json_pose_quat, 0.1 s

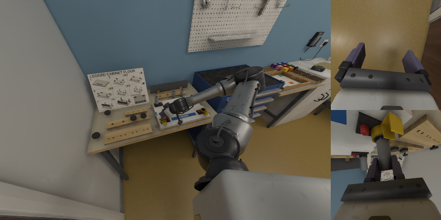R 229 -606 953, 63 -29 -72, 42 91 1, 29. L 76 359 392, -31 43 -84, 93 31 -19, 94. Base. Head -85 44. Camera 167 -82 1490, 6 -72 -69, -100 -9 0
{"right": {"position": [0.229, -0.606, 0.953], "rotation": [0.367, 0.202, 0.905, -0.076], "gripper": 0.029}, "left": {"position": [0.076, 0.359, 0.392], "rotation": [0.267, -0.582, -0.764, -0.081], "gripper": 0.094}, "base": [0.000, 0.000, 0.000], "head": [-1.482, 0.768]}

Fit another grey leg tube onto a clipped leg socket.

{"right": {"position": [0.229, -0.605, 0.944], "rotation": [0.365, 0.203, 0.905, -0.077], "gripper": 0.000}, "left": {"position": [0.076, 0.361, 0.392]}, "head": [-1.480, 0.769]}
